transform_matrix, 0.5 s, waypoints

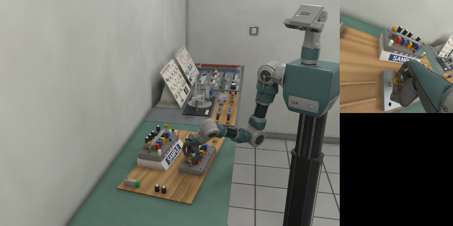R 367 -395 82, 5 0 -100, -16 -99 -1, 12, tips 16 29 106, 18 67 108, 7 45 62, -10 43 56, -22 42 51. Base. Camera 1581 572 959, -69 -62 -38, -67 74 -1
matrix: 0.986 -0.160 0.045 0.367 -0.160 -0.987 0.004 -0.395 0.044 -0.011 -0.999 0.082; gripper: 0.012; thumb: 0.016 0.029 0.106; index: 0.018 0.067 0.108; middle: 0.007 0.045 0.062; ring: -0.010 0.043 0.056; little: -0.022 0.042 0.051
base: 0.000 0.000 0.000

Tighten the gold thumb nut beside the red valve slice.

matrix: 0.765 0.642 0.042 0.365 0.643 -0.766 0.005 -0.398 0.035 0.023 -0.999 0.080; gripper: 0.018; thumb: 0.016 0.024 0.106; index: 0.017 0.070 0.108; middle: 0.007 0.043 0.069; ring: -0.010 0.042 0.059; little: -0.022 0.040 0.054
